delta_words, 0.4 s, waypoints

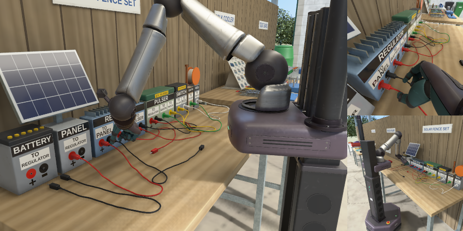R -206 349 913, -50 82 28, 50 1 87, 15, tips 15 26 124, 15 68 126, 6 44 74, -10 40 66, -21 39 60. Base. Camera 425, 0 27 96, 100 0 0

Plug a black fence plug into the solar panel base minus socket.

R right 112 up 14 away 10 cw 24 close 1t500500500i500500500m500500499r500500500l500500500
